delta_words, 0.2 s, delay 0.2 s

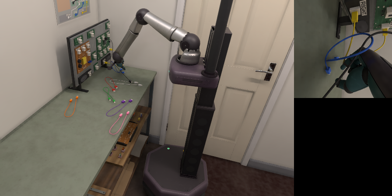R -150 762 1657, 49 77 41, -61 -4 79, 13, tips 15 27 125, 15 67 126, 6 43 74, -10 40 66, -21 39 59. Base. Camera 1667, 4 53 85, 100 -7 0

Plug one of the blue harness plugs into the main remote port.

R left 7 down 2 away 7 tipaway 0 close 1t500500500i500500500m500500500r500500500l500501500
